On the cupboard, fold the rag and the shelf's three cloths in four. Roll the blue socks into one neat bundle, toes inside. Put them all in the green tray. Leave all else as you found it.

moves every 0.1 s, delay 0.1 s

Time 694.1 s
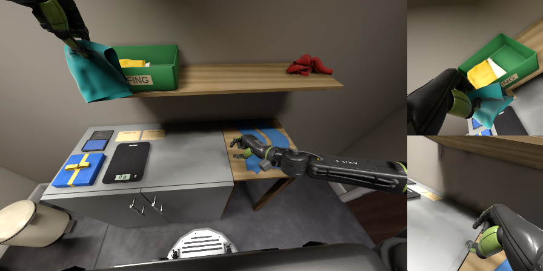C548 R532617336450583524474460588016t515525624i515569625m506543575r490540566l479539560e626561270 L432527338499599511507511401000t516460622i516444623m507455563r490457556l478458551e382522271

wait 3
L499499503
L498499508499500500500
L498500513498499500500
L498500518498499500500
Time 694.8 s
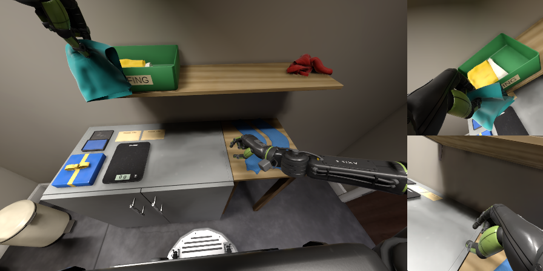C548 R532617336450583524474460588016t515525624i515569625m506543575r490540566l479539560e626561270 L431527341499599510508510401000t516460622i516444623m507455563r490457556l478458551e383522272

L497500522497500500500
L497500524497500500500
L497500523498500500500
L497500521498500500500
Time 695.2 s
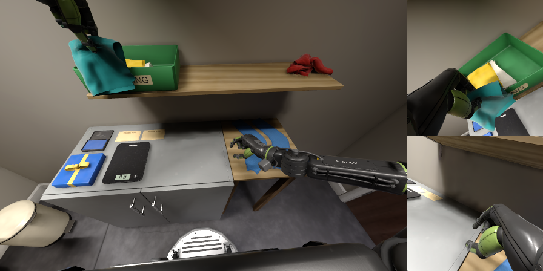C548 R532617336450583524474460588016t515525624i515569625m506543575r490540566l479539560e626561270 L430527350499600506508506400000t516460622i516444623m507455563r490457556l478458551e387522278

L497501519497499499500e512495510
L498501518497499499500
L499501517498500500500
L498503517498500500500
